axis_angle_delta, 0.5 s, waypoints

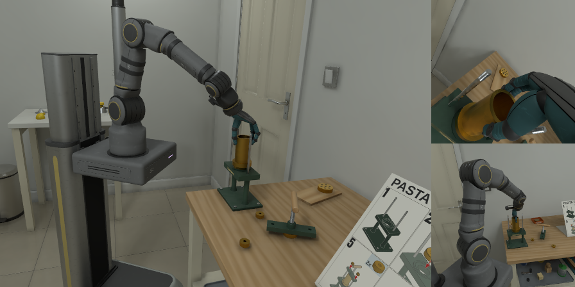R 483 23 213, 0 0 -100, 82 57 0, 44, tips 12 10 105, 21 67 106, 6 67 105. Base. Camera 649 -935 503, -25 92 -30, 96 28 5

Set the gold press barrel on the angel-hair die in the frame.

position: 0.0 0.0 -0.4; rotation: 0.00 -0.99 -0.13 0.4; gripper: 3.0; thumb: 0.3 2.9 -0.7; index: -0.3 -1.4 -0.3; middle: -0.1 -1.4 -0.4
base: 0.0 0.0 0.1
